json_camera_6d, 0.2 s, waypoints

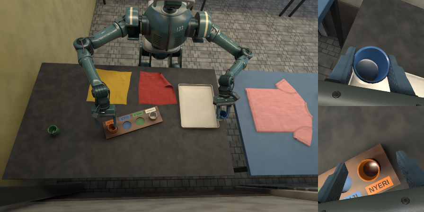R -281 103 880, -4 81 59, -99 3 -11, 77. L 374 61 955, 4 95 31, -99 9 -14, 47. Base. Camera 1796, 8 -41 -91
{"right": {"position": [-0.281, 0.103, 0.880], "rotation": [0.112, 0.589, -0.800, -0.993, 0.034, -0.114], "gripper": 0.077}, "left": {"position": [0.374, 0.061, 0.955], "rotation": [0.159, 0.300, -0.941, -0.986, 0.089, -0.139], "gripper": 0.047}, "base": [0.000, 0.000, 0.000]}

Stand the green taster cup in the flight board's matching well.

{"right": {"position": [-0.281, 0.102, 0.880], "rotation": [0.106, 0.584, -0.805, -0.993, 0.027, -0.111], "gripper": 0.077}, "left": {"position": [0.373, 0.060, 0.955], "rotation": [0.163, 0.303, -0.939, -0.986, 0.090, -0.142], "gripper": 0.045}, "base": [0.005, -0.050, -0.005]}
